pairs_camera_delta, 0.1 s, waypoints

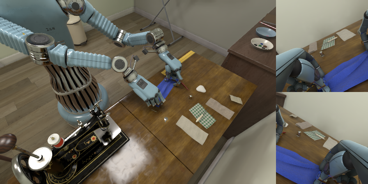R 80 37 694, 14 46 88, 78 50 -38, 13, tips 17 63 128, 17 113 127, 7 70 82, -9 63 72, -20 61 62. L 176 -58 767, -13 72 68, -78 -50 38, 12, tips 18 -65 127, 16 -117 126, 7 -70 82, -9 -63 71, -21 -61 63. Camera 592, 0 -60 -80

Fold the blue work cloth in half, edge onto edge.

R: position x=+0 y=+2 z=+4 rotation rx=+0.1 ry=-0.2 rz=+0.2 grip=-6 thumb thumb_x=-1 thumb_y=+3 thumb_z=-2 index index_x=-1 index_y=-3 index_z=+1 middle middle_x=+0 middle_y=-1 middle_z=-1 ring ring_x=+0 ring_y=+0 ring_z=+0 little little_x=+1 little_y=+0 little_z=+0 | L: position x=+0 y=+2 z=+3 rotation rx=-0.4 ry=+0.1 rz=-0.2 grip=-7 thumb thumb_x=-1 thumb_y=-2 thumb_z=+0 index index_x=+1 index_y=+9 index_z=+0 middle middle_x=+0 middle_y=+1 middle_z=-4 ring ring_x=+0 ring_y=+0 ring_z=-4 little little_x=+1 little_y=+0 little_z=-4
